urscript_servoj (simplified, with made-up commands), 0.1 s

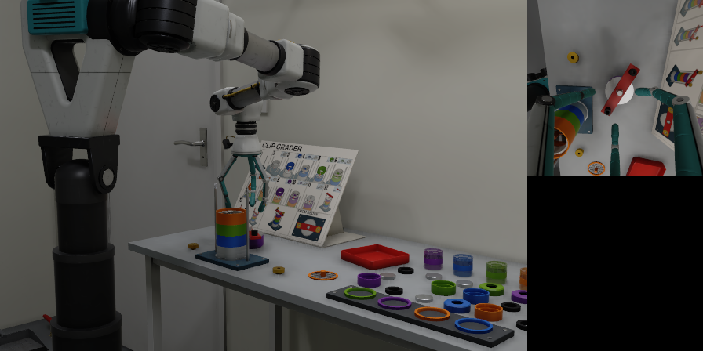R joints 76 19 -96 80 78 -77 110, 632 -35 918, 1 0 -100, 69 -73 1, 88, tips 0 -50 200, 44 25 199, -43 25 199. Torso joints 498. Base. Camera -1041 -951 1283, 88 45 -14, 46 -89 -1
servoj([1.3320, 0.3316, -1.6820, 1.4028, 1.3621, -1.3487, 1.9227])
rq_move(127)
set_thumb([0.000, -0.050, 0.200])
set_index([0.044, 0.025, 0.199])
set_middle([-0.043, 0.025, 0.199])
set_torso([0.498])
set_base([0.000, 0.000, 0.0000])

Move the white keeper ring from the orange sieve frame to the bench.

servoj([1.4132, 0.4241, -1.6503, 1.6154, 1.4135, -1.4401, 1.8828])
rq_move(126)
set_middle([-0.044, 0.025, 0.199])
set_base([0.000, 0.000, 0.0001])
